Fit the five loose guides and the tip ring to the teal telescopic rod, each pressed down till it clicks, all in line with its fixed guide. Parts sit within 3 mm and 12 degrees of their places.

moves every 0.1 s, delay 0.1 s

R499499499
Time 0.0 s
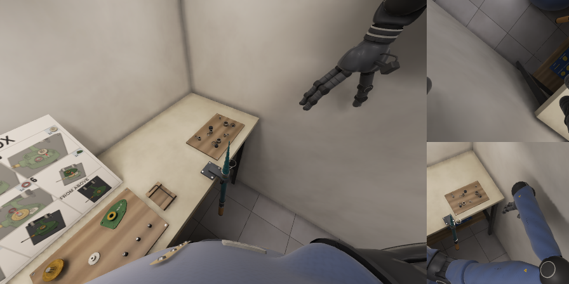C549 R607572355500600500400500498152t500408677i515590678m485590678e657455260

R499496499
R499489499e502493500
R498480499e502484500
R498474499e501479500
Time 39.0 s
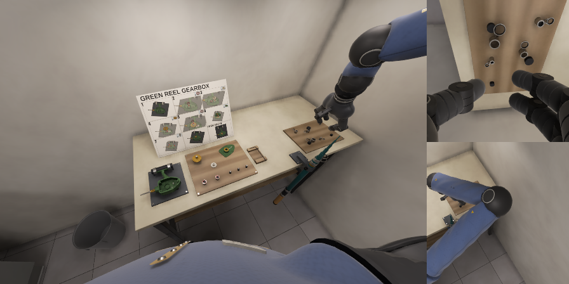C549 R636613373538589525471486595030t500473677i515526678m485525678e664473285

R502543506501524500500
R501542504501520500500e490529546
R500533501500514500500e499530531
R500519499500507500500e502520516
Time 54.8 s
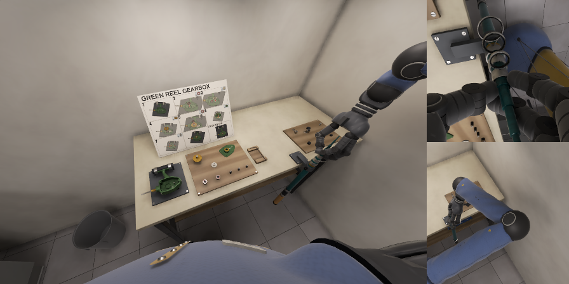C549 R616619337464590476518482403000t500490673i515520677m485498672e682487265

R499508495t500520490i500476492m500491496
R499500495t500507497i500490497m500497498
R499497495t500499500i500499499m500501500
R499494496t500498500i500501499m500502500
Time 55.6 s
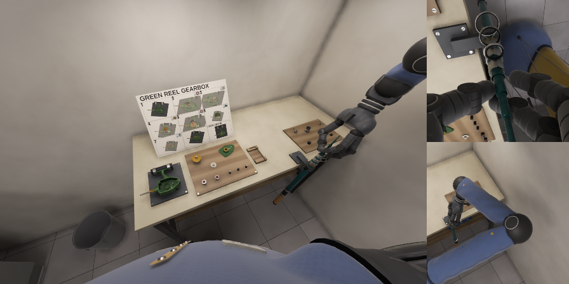C549 R614612335463590477518483403004t500485673i515523677m485501672e680485258

R499436500499504500500t500493503i500498501m500517505
R500445501499509500500
R503463508499521500500t500498501m500505502
R507483513500532501500t500498500
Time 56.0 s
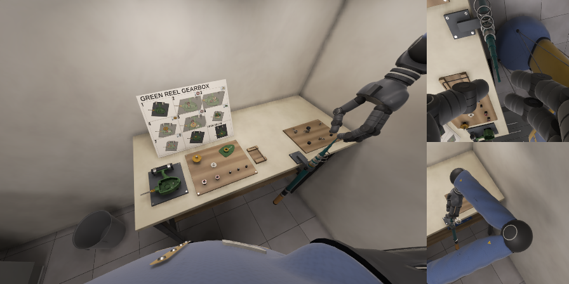C549 R615587336462590480511483402022t500477676i515523678m485520677e677475247

R510494518500539501500
R511498521500540501500m500501500
R509499523500539500500
R508500525500540500500i500501500e515536484
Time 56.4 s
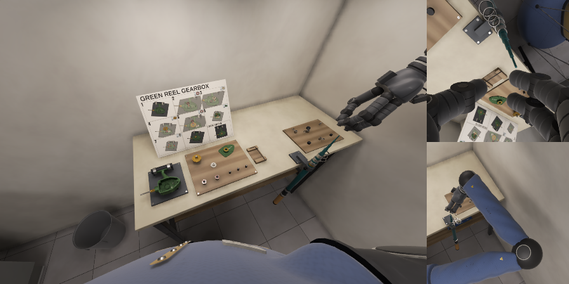C549 R619583344456590502461483410024t500476676i515522678m485522678e687493235

R509502525500540499500
R509504525501539499500
R510507525501539499500
R510508525501539499500
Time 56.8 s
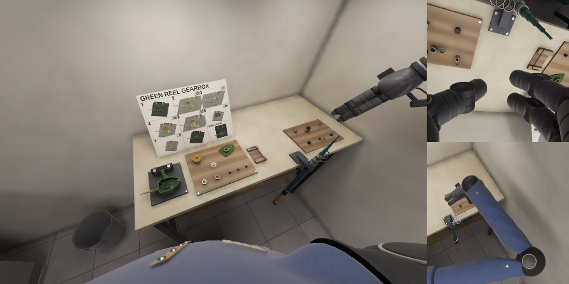C549 R623584356464590526417483447025t500475676i515523678m485523678e692505231

R508508522501534499500
R506507519501529499500e506515516
R506507517501526499500e506517520
R507509517501525499500
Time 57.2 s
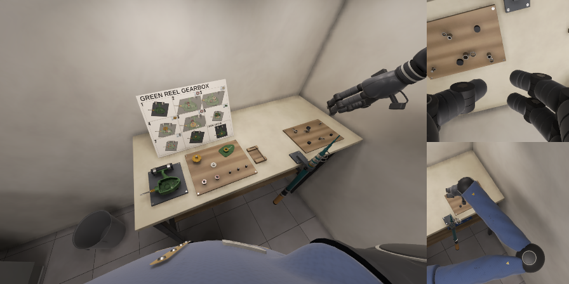C549 R627587365480590539402483488025t500475676i515523678m485523678e694509236

R506510516501524499500
R504510515501524499500
R504510515501524500500
R505512516500524500500
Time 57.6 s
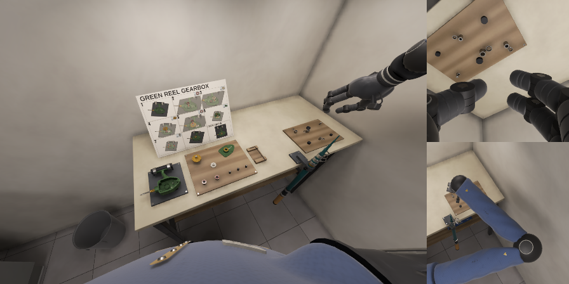C549 R631592374498590544406484528025t500475676i515523678m485523678e691502246

R505513515500523499500
R504515515501523499500
R504517515501524500500
R505519516501524500500
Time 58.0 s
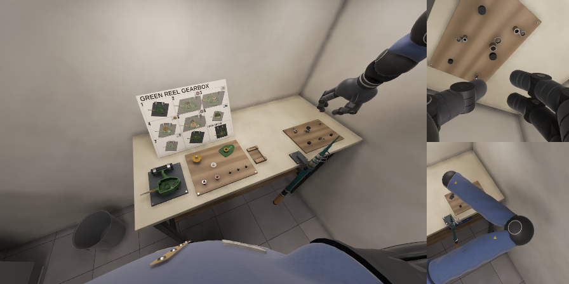C549 R634599381514590542421484559025t500475676i515523678m485523678e682488261

R505522516500524500500
R505527515500525500500
R505531514500525499500
R504535513500524499500
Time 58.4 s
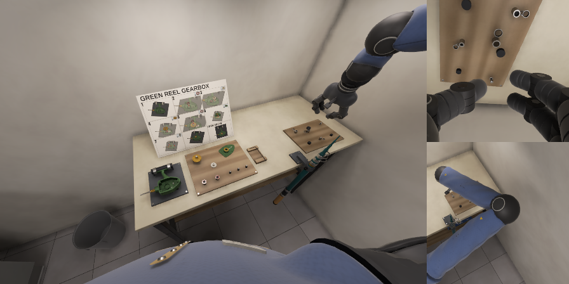C549 R637609388528590534448484584025t500475676i515523678m485523678e670480283

R502542511501523499500
R502545508501521500500
R501539504500515500500
R501527500500509500500
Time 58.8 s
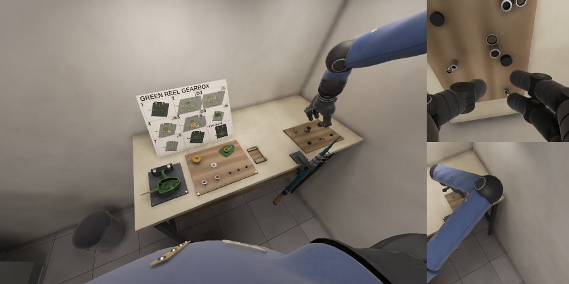C549 R640627393539589523479484596025t500475676i515523678m485523678e659483306

R499512498
R499502498501501500500
R499498499
hold
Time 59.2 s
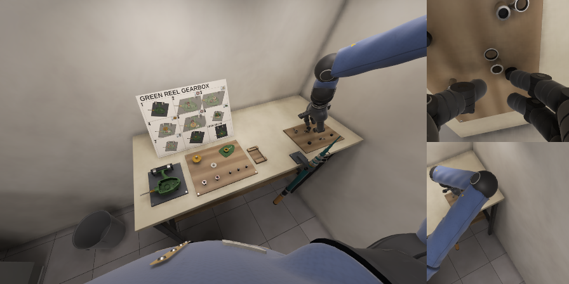C549 R640635393541589520487484598025t500475676i515523678m485523678e656486312

hold
R499499500
R499504500
R498509500
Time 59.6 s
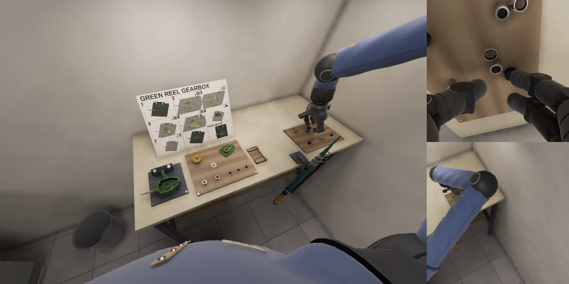C549 R640635393541589520487484598025t500475676i515523678m485523678e656487312

R499511500
R499509500
R499506499
R498503499
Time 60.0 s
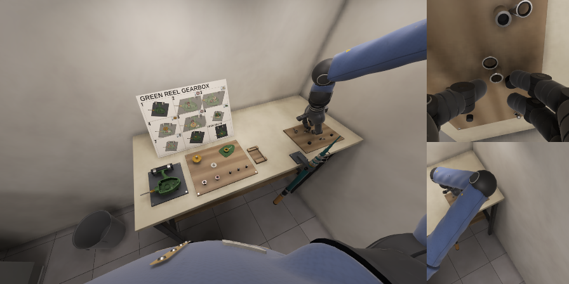C549 R640639394541589520487484598025t500475676i515523678m485523678e656489315

hold
hold
hold
Rt500504500i500495500m500495500
R499499498
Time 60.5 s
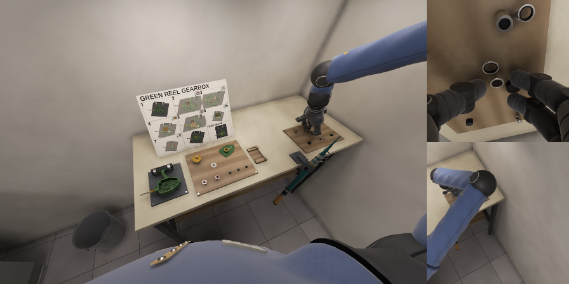C549 R640641394541589520487484598025t500475676i515523678m485523678e656490316

Rt500504500i500495500m500495500
Rt500504500i500495500m500495500
Rt500504500i500495500m500495500
Rt500504500i500495500m500495500
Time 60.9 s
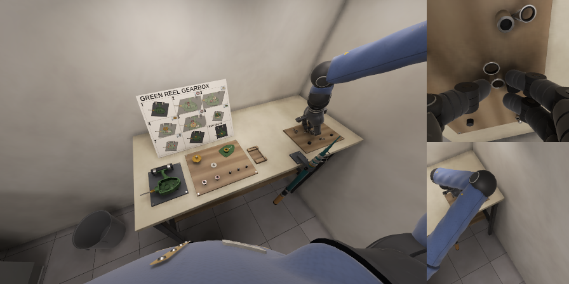C549 R640641393541589520487484598013t500481676i515517678m485516678e656490316

Rt500499500i500499500m500495500
Rt500499500m500495500
Rm500495500
Rt500502499i500498499m500499499
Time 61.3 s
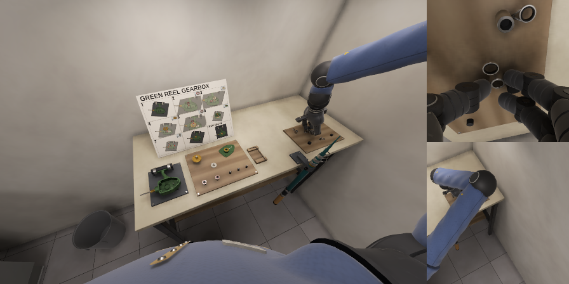C549 R640641393541589520487484598010t500480677i515516679m485511678e656490316

Rt500505499i500496499m500498499
Rt500508498i500493498m500497498
R499495499t500508497m500496498
R499490499i500491497
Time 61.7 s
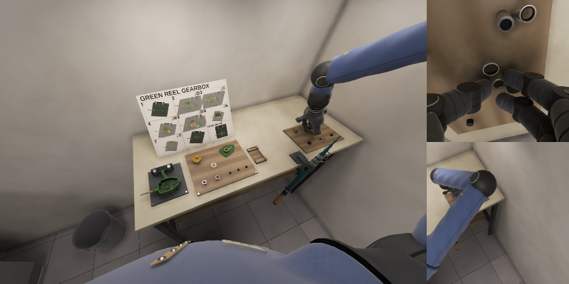C549 R640641393541589520487484598006t500483676i515516679m485508677e656490316

R499479498500497500500t500506498m500497499
R498467496500492500500
R497460492500486500500m500499500
R496458488500479500500
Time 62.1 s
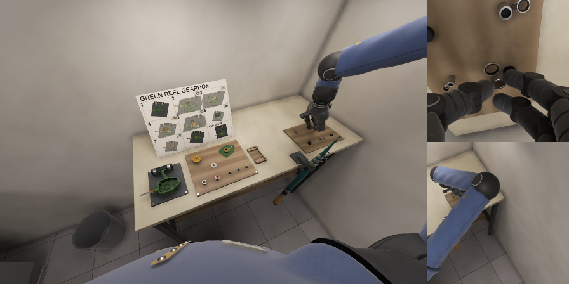C549 R639631392539589523479484596003t500484676i515516679m485504676e658486309

R495460486501476500500
R494464484501476500500
R494469483500476500500
R493473483500477501500
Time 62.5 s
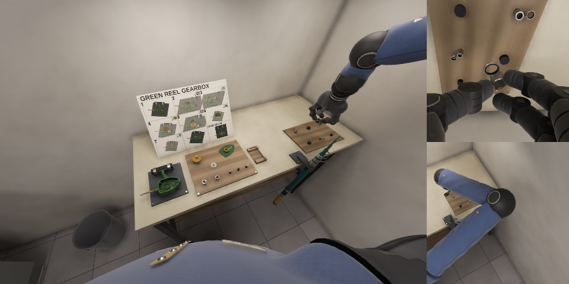C549 R637615387528589536448483583004t500484676i515516679m485505676e670482287

R493477483500477501500
R493480483500478500500
R493481484500479500500
R493482484500480500500
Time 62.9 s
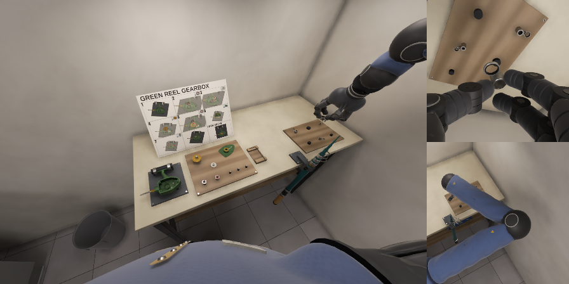C549 R634606380514589543423482561004t500484676i515516679m485505676e682490265

R494485484500481501500e524542464
R494487485500482501500e524550469
R494488486500483500500e521548474
R494487486500483500500e514538478
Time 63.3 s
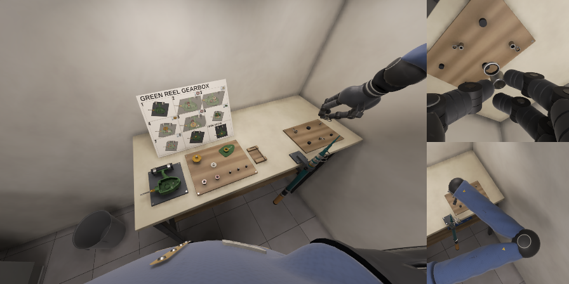C549 R631600374500589546409481537003t500484676i515516679m485505676e692505250

R493488486499483500500e511530480
R493489486499483500500e506516480
R493489487499483500500e501499479
R493488486500482500500e496485477
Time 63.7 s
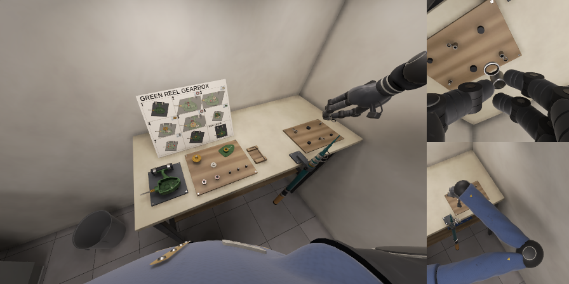C549 R629596368489589544403481513003t500484676i515516679m485505676e696516241

R492486481500476501500e492476472
R490484475499468501500e494482472
R489482472499464501500e495489478
R488484472499463501500e496490488
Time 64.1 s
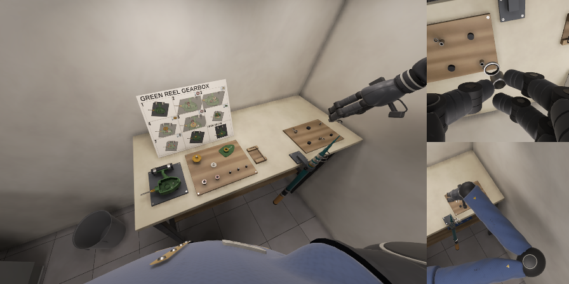C549 R625590359472589536405481475003t500484676i515516679m485505676e694508230

R488486472499462501500t500505498i500489496e494485496
R487487473498462501500
R487488473498461501500
R487490474498461501500
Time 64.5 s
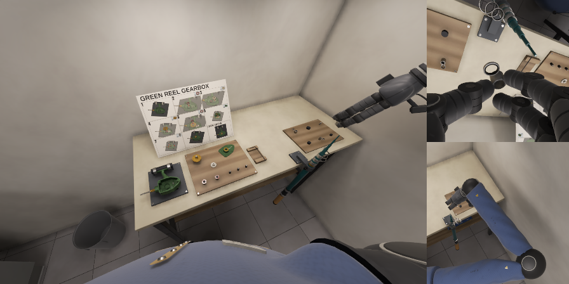C549 R620585348458589515432480429003t500484676i515516679m485504676e691501228

R488493476498462501500
R489496480498464500500
R492499486498471500500
R494501492499479500500
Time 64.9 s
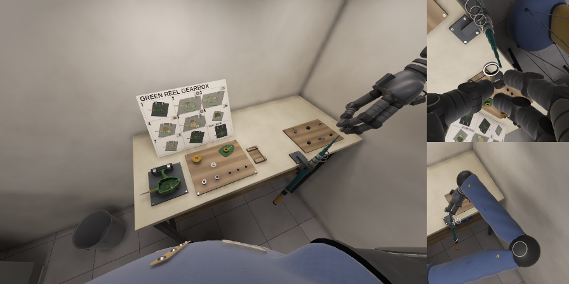C549 R615583338456589489479478405004t500484676i515516679m485504676e683484237

R497501496500488501500
R499500498
hold
hold
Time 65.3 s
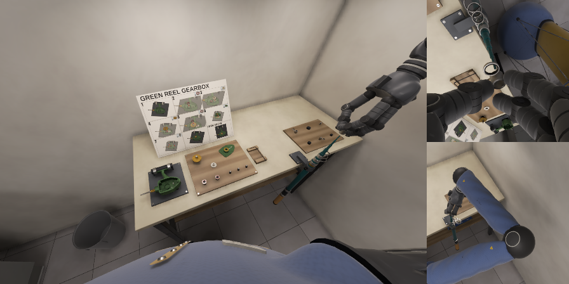C549 R615584336458589482494477403004t500484676i515516679m485504676e678477243

R498500499499497498500
R498502499498493497500
R498507499
R499512499499498500500
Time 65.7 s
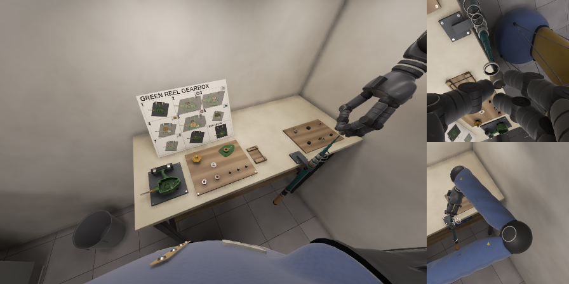C549 R615585336461589478499476403004t500484676i515516679m485504676e675473247

R501518498
R501522498
R499524499
R498523499
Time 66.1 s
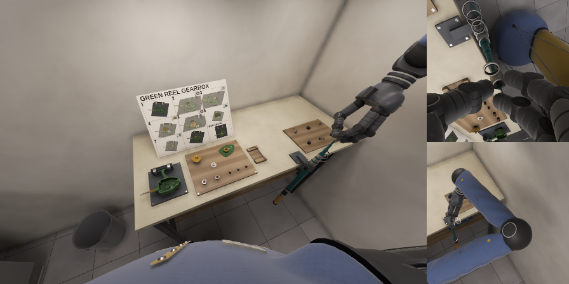C549 R615594336461589477500475403004t500484676i515516679m485504676e676476251

R498521499
R499519499
R499514499
R499510499
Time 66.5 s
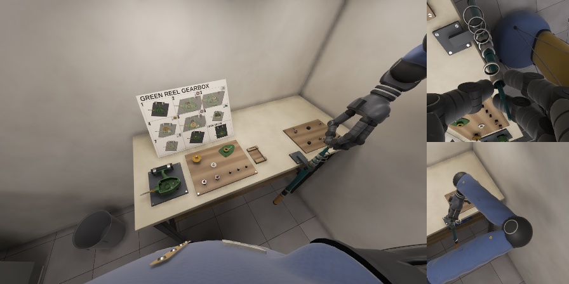C549 R615603336461589477500475403004t500484676i515516679m485504676e679480255

hold
hold
hold
R498500499501500499500
